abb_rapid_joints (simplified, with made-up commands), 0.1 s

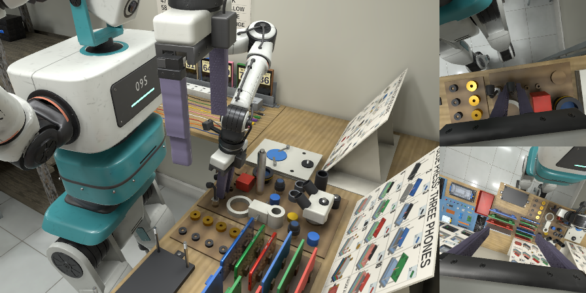R joints 157 35 -125 88 -39 103 -137, 383 -217 1256, 0 0 -100, 0 100 0, 128. L joints 95 33 -118 124 89 -69 77, 290 127 830, -15 3 -99, 20 98 0, 20. Torso joints 366. Base. Camera 551 -603 1503, -29 78 -55, 94 33 -2
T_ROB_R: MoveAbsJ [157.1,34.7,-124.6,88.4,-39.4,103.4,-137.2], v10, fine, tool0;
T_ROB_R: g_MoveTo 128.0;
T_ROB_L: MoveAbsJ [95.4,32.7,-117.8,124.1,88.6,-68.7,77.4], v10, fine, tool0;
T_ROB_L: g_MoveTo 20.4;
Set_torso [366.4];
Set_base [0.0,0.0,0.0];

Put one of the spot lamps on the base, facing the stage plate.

T_ROB_L: MoveAbsJ [95.9,32.9,-117.4,124.4,89.3,-69.1,77.3], v20, fine, tool0;
T_ROB_L: g_MoveTo 9.4;
Set_base [-0.1,0.0,0.0];
